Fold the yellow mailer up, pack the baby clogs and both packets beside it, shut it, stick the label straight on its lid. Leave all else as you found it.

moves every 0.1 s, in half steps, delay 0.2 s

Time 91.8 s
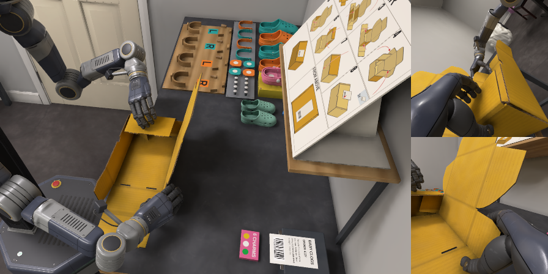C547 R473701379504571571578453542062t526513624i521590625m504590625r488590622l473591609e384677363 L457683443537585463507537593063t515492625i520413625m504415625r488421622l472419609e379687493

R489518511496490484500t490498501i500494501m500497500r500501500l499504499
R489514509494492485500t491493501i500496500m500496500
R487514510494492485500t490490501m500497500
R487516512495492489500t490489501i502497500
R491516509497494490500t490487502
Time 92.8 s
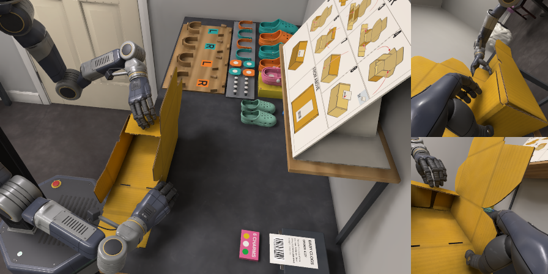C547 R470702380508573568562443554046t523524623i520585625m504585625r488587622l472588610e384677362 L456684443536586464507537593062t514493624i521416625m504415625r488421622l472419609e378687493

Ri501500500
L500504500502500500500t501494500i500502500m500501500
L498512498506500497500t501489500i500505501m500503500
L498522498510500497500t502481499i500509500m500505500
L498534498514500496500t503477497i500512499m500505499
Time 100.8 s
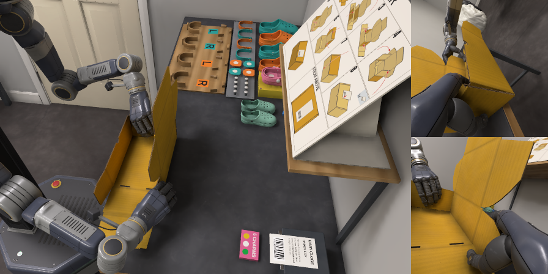C547 R470702380509573568561443554043t521526622i520585625m504584625r488577622l472579609e384676362 L456700446541591489508509599021t513472624i521435625m504438625r487439622l472439609e375688493

L500500502t504467487i499516495m500508497r501501499
Lr501503499
L500498496t503474489i500510497m500505499r501505498l500502500
Lt503475489i500510497m501505499l500503500
L500498496m501506498l500504500
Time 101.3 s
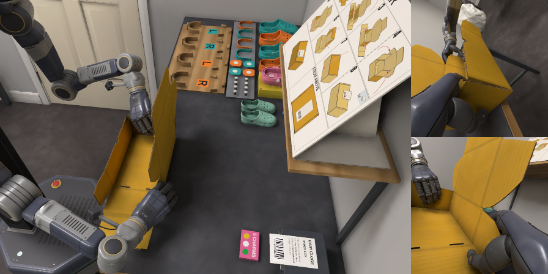C547 R470702381509573568561443554042t521527622i520584625m504584625r488577622l472579609e384676362 L456700447541591490507508599005t515463622i520444623m504442623r488440621l472437609e375688493

Lt503474488i499510496
Lm500505498
L500498498l501503499
L500498498494500499500
L500496500490500499500
L500496502486500502500l501502499
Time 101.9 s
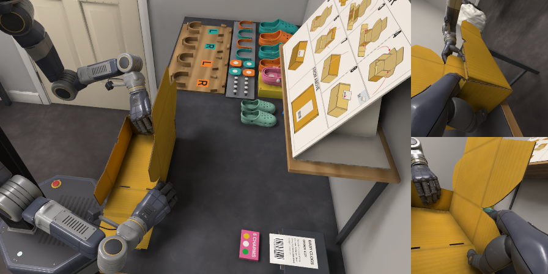C547 R470702381509573568561442554042t521527622i520584625m504584625r488577622l472579609e384676362 L456700447541591489508508599004t515463622i520444623m504443623r488441621l472440610e375688493

L500498504482500502500
L503496506480500500500
L501494506480500500500t503474488i500509496l500503499
L501496506484500500500t503473488i500508497r500503499l500503499
L500496504488500499500
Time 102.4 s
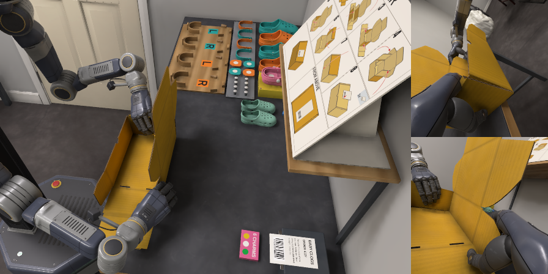C547 R470702381509573568561442554041t521528622i520584625m504584625r488577622l472579609e384677362 L457700448539590480508519598005t515464623i520445623m504443624r488441621l473438609e373688493

L500496502494500497500
L500498502502500496500
L500500500507498495500
L500500496511498495500t502474488m500506497r500505498
L497500494515498494500t502472487i500512495m500510496
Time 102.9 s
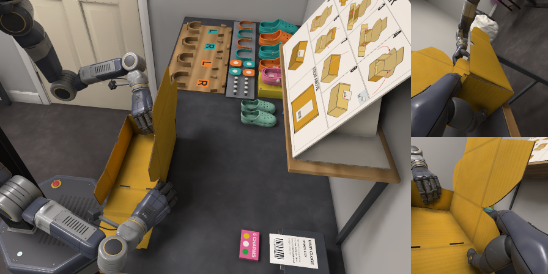C547 R470702381509573568561442554041t521528622i520584625m504584625r488577622l472579609e384677362 L457700448538589476508523597004t515463623i520445624m504442624r488440622l473436610e373688493

L499502494517498494500t502472488l499504499
L500500496513498494500t502472487
L500498498508500497500
L500500498
hold
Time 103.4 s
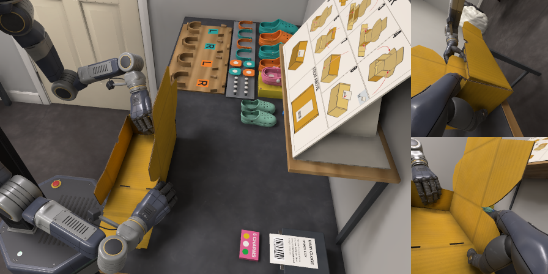C547 R470702381509573568561442554041t521528622i520584625m504584625r488577622l472579609e384677362 L457700448541591488508510599004t515463623i521445624m504443624r488441621l472440609e375688493

hold
L498504498
L498506498
L498510498496498500500
L498516498
L498524498496500502500
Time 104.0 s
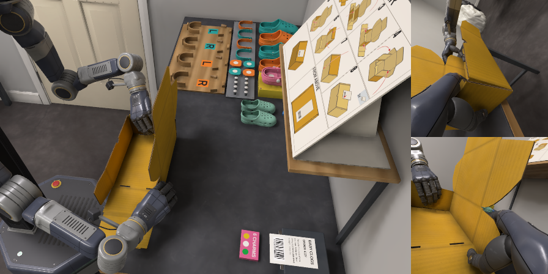C547 R470702381509573568561442554041t521528622i520584625m504584625r488577622l472579609e384677362 L457700448541590489509508599004t515463623i521445624m504444624r488442621l472440609e375688493

L500530498494500503500
L500534500t504470486i499512495m501507498l501501500
L500536500496500504500
L500538498
hold
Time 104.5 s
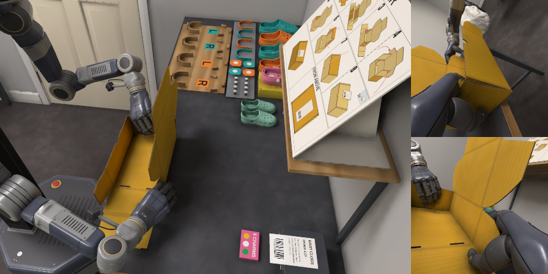C547 R470702381509573568561442554041t520528622i520584625m504584625r488577622l472579609e384676362 L457701448542590486508512599003t514463623i522446623m504444624r488441621l472439609e373688492

hold
L500534498
L500530498500504502500
L500522498502504502500
L500514498502502502500
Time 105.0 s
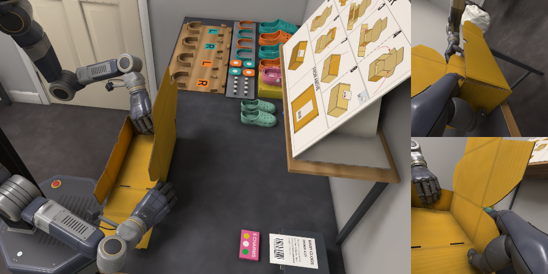C547 R470702381509573568561442554041t520528622i520584625m504584625r488577622l472579609e384676362 L457701448542590486507512599003t514463623i522445623m505443625r487441621l472439609e373688492

L500506498
Rt494480502i501501500m500502500r500509500l500510500 L500500498
L500498498494502501500
L500496500488500501500
Rt494491502i501496500m500498500r500493500l500492500 L498496500484500502500
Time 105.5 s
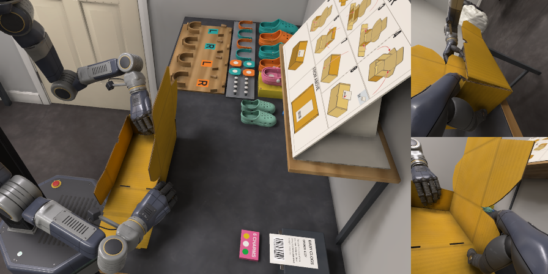C547 R470702381509573568561442554042t521527622i520584625m504584625r488582622l472585609e384677362 L457700448541590487508510599004t515463623i522445624m505443625r488441621l473439609e374688493

L498496502482500502500
L498496502482500502500
L500496504482500500500
Lt504469485i498511495l499503499
hold
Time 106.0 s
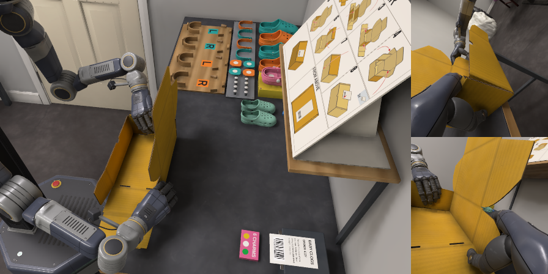C547 R470702381509573568561442554041t521528622i521584625m504583625r488577622l472580609e384677362 L457700448538589477507522597004t514464624i522446624m505444625r488441621l473437609e373688492

L500498500500500498500m500507496
L500498500504500498500
L498500498509500495500
L498502496515498494500
L497504494515498494500
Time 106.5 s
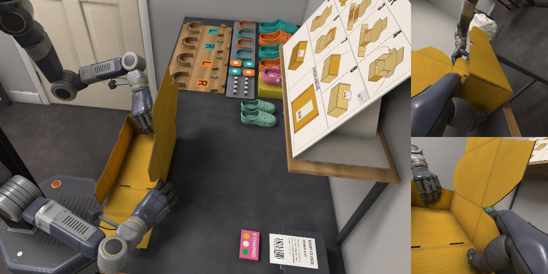C547 R470702381509573568561442554041t521528622i521584625m504583625r488577622l472580609e384677362 L457700448538590477508521597004t514463623i521445624m505443625r487440622l473436609e374688493

L499506494513498494500
L500512496
L500520496
L500528498498500500500
L500538498496500502500
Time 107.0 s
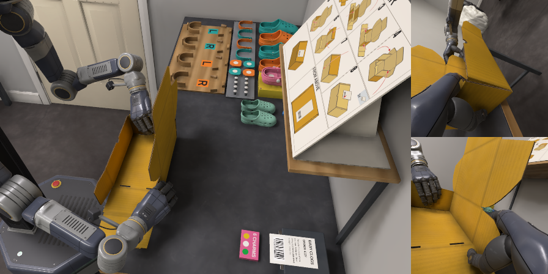C547 R470702381509573568561442554041t521528622i521584625m504583625r488577622l472580609e384677362 L457701448541590487508510599003t514463623i521445624m505443625r488441621l472439609e374688493

L500544498
L500548498498500504500
L500550498496502504500
hold
hold
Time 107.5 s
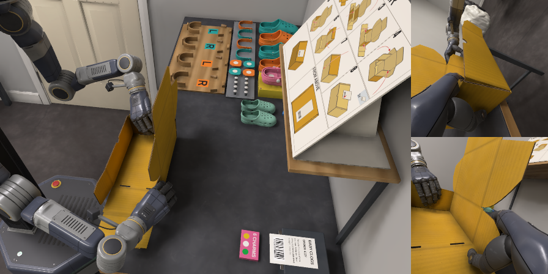C547 R470702381509573568561442554041t520528622i520585625m504583625r488577622l472580609e384676362 L456701448542590486507512599003t513463623i521446623m505443624r487441621l471439609e373688492

L502546498t505477491i500509497m500505498r500502499l501501500
L502544496496504502500t502492498i500503499m500502499r500501500
L502538496492504503500t500501500i500499500m500499500r500499500l500499500
L502532496490504501500t500502500i500498500m500498500r500498500l499498500
Rt494480502i501501500m500503500r500509500l500508500 L502524496488502499500t501501499i500496500m500496500r500496500l499496500
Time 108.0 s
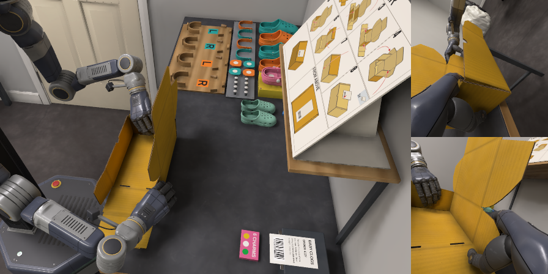C547 R470702381509573568561442554041t520528622i520585625m504583625r488577622l472580609e384676362 L456701448541590485507513599005t511465623i521446624m504444624r487441621l472439609e373688492

L500516496488502499500t501501499i500495500m500495500r500495500l500495500
L500510496488502499500t503506500i500490501m500491501r500492500l501492500
Rt494491502i501495500m500497500r500492499l501492500 L500506496488502499500t505506501i500491502m500492501
L500504498490502499500t505505501i500493502r500496501
L500504498492500499500t504503500m500497500
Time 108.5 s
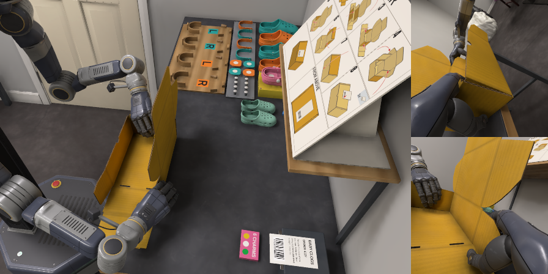C547 R470702381509573568561442554044t521527622i521585625m504586625r488586622l472587609e384677362 L456701446539589477507522597022t512474624i521437624m504435625r487434621l472431609e373688492

Rt494481502i500501500m500503500r500508500l500504500 L500512498t503501500i500498500
Rt494491502i500496500m499500500r500499500l500499500 L498520500
L498524502t501499500
L498530500t500499500i500501500r500502500l500502500
L498532500t499494499i500504499m500501500r500506500l500506500
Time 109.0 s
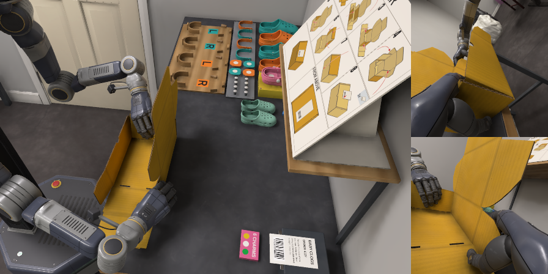C547 R470702381509573568561442554042t521527622i520584625m504584625r488579621l473580609e384676362 L456701445539588473507527596032t517478624i521431625m504431625r487431622l472429609e371688492

Lt499489498i500506499m500502499
L500528502502502500500t500488498m500503499r500503499
L500524500504502498500t500490498r500503499
L500516498509502495500t500492499
L500508496515502494500t500491498i500502499
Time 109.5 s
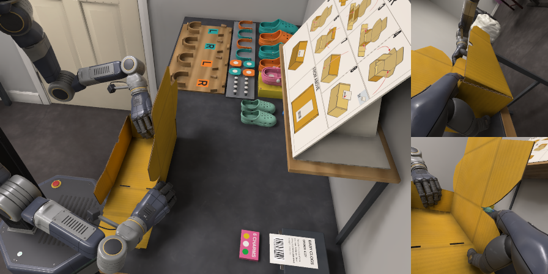C547 R470702381509573568561442554041t521528622i520584625m503583625r488576621l473578609e384676362 L456702446538589475507525597026t516475624i521436625m504433624r487435622l472434609e372688492

Rt494485502i501501500m501503500r500504500l500502500 L499500494517502494500t501481495i500507498m500503500r501503499
Rt494480502r500511500l500511500 L497492494517500494500t502471489i499513495m500506498r501505499l500501500
L497490494512500497500t502470488i499512496m500506498
Rt494491502i500496501m500497500r500496500l500496500 L497494494506502497500t502470488i500510497m500507498l500504500
Rt494492502 L498496496502502498500r500502499
